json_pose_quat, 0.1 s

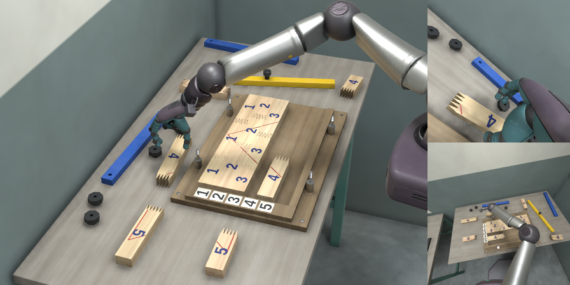R 733 115 79, -1 0 -100, 97 25 -1, 61, tips 15 9 124, 24 85 126, 6 85 125, -10 40 66, -21 39 60. Base. Camera -111 1334 1148, 41 -70 -59, -87 -49 -2
{"arm": {"position": [0.733, 0.115, 0.079], "rotation": [0.007, -0.612, -0.791, 0.002], "gripper": 0.061, "thumb": [0.015, 0.009, 0.124], "index": [0.024, 0.085, 0.126], "middle": [0.006, 0.085, 0.125], "ring": [-0.010, 0.040, 0.066], "little": [-0.021, 0.039, 0.060]}, "base": [0.000, 0.000, 0.000]}

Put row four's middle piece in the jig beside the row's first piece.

{"arm": {"position": [0.740, 0.116, 0.040], "rotation": [0.001, -0.610, -0.793, 0.000], "index": [0.024, 0.084, 0.126], "middle": [0.006, 0.084, 0.125], "little": [-0.021, 0.039, 0.059]}}
